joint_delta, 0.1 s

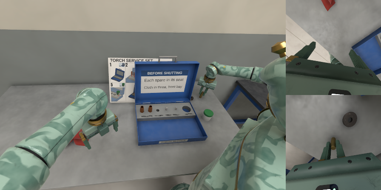R joints 71 80 -78 89 -121 89 -127, 431 -529 44, -1 -1 -100, 94 35 -1, 17. L joints 122 45 -114 105 132 -94 83, 491 226 189, 0 0 -100, 0 -100 0, 110. Torso joints 289. Base. Camera 193 304 688, 53 -50 -69, -66 -75 5

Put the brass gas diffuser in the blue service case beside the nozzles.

R505506502510497510500494 B500500500
